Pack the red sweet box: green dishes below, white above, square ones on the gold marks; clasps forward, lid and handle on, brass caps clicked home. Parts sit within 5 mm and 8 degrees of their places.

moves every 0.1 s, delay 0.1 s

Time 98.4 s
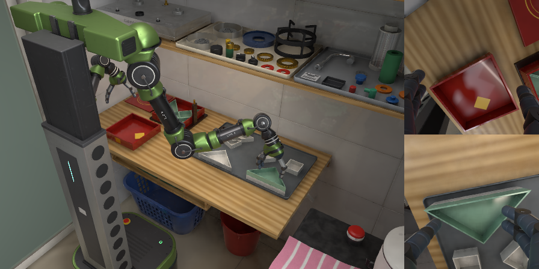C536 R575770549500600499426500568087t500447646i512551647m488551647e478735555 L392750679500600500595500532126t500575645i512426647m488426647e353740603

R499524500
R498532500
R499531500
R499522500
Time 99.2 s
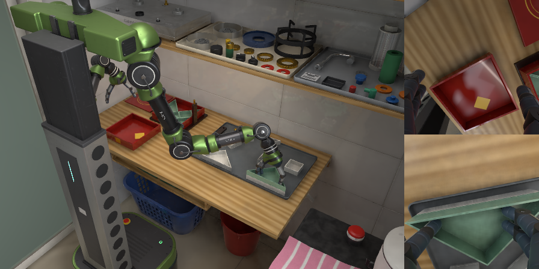C536 R575781550500600499426500568087t500447646i512551647m488551647e476736555 L392750679500600500595500532126t500575645i512426647m488426647e353740603

hold
Rt500495500i500506500m500506500
Rt500486500i500514500m500514500
Rt500484500i500516500m500516500
Rt500488499m500514499
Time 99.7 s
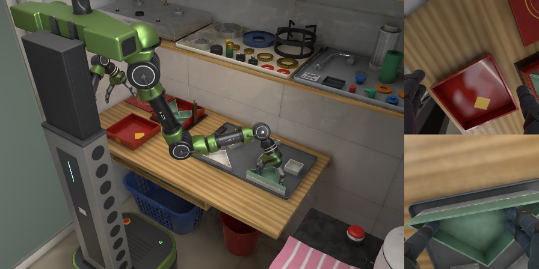C536 R574781549500600499426500568097t500443646i512556647m488556647e476736555 L392750679500600500595500532126t500575645i512426647m488426647e353740603

Rt500488498i500507499m500514498
Rt500487497i500505499m500515497
R499498500t500486496m500516495
R499490500t500484495i500504499m500518494
R500480500t500483494m500520493
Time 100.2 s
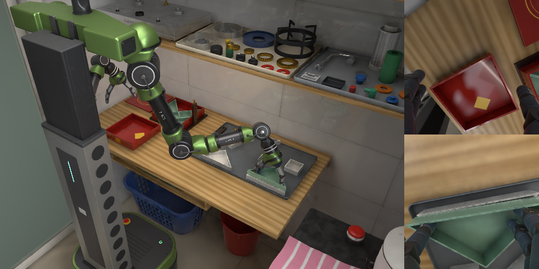C536 R574781549500600500426500568108t500439648i512568647m488559650e476736555 L392750679500600500595500532126t500575645i512426647m488426647e353740603

R500471500t500482494m500522493
R499468500t500481493m500523492
R498475500t500480492m500525490
Rt500479491i500503498m500527489
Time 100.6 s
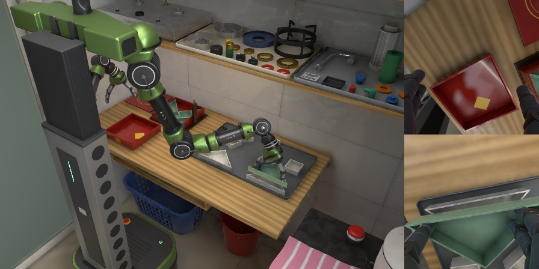C536 R574774550500600499426500568109t500437648i512568647m488559650e477736555 L392750679500600500595500532126t500575645i512426647m488426647e353740603

Rt500478491m500529488
Rt500478491m500531488
Rt500477491m500533487
Rt500476490m500534486
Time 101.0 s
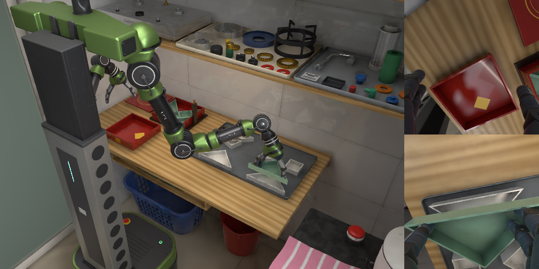C536 R574771550500600499426500568110t500437647i512567646m488558649e478736555 L392750679500600500595500532126t500575645i512426647m488426647e353740603

R499498499t500475489m500536485 L498499500
R499493499t500474489m500538484e500495500 L498494500e500495501
R499485499t500473488i500504499m500539482e500486500 L499486500e500487501
R499476500t500472487m500541481e500478500 L499478500e500478501
R499472500t500471487m500542480e500473500 L499474500e500473501
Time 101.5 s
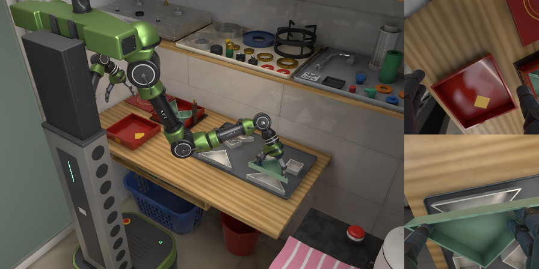C536 R574768549500600499426500568110t500437647i512568646m488559649e478734555 L392748679500600500595500532126t500575645i512426647m488426647e353739603

R499474500t500470486m500543478e500474500 L498475500e500474500
R499482500t500469486m500545477e500481500 L498482499e500481500
Rt500468485m500546476 L499491499
Rt500467485m500547475
